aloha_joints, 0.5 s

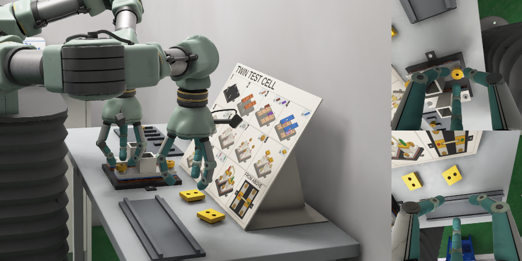R joints 113 70 -113 115 -116 103 -40, 411 -380 100, 0 1 -100, -61 -79 -1, 55, tips 0 -35 146, 31 17 147, -31 18 147. L joints 113 -11 -113 105 -91 70 -79, 332 -126 65, 0 0 -100, -97 -24 0, 32, tips 0 24 147, 21 -12 146, -21 -13 147. Torso joints 332. Base. Camera 10 -1537 535, 32 91 -27, 95 -32 4
[1.980, -0.194, -1.964, 1.829, -1.592, 1.220, -1.377, 0.23, 0.000, 0.024, 0.147, 0.021, -0.012, 0.146, -0.021, -0.013, 0.147, 1.978, 1.214, -1.972, 2.014, -2.016, 1.797, -0.703, 0.38, 0.000, -0.035, 0.146, 0.031, 0.017, 0.147, -0.031, 0.018, 0.147, 0.332, 0.000, 0.000, 0.000]

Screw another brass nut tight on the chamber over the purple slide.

[1.953, -0.205, -1.989, 1.827, -1.618, 1.197, -1.350, 0.22, 0.000, 0.024, 0.147, 0.021, -0.012, 0.147, -0.021, -0.012, 0.146, 1.977, 1.213, -1.972, 2.014, -2.016, 1.796, -0.702, 0.39, 0.000, -0.035, 0.147, 0.030, 0.017, 0.147, -0.031, 0.018, 0.147, 0.332, 0.000, 0.000, 0.000]
